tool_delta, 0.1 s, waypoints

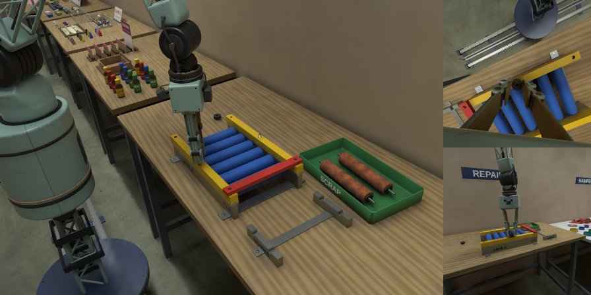R -128 602 930, 0 100 0, 6 0 100, 30. Base. Camera 715, -5 54 84, 100 10 0

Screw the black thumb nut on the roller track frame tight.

R499500500500500494512 B500500500
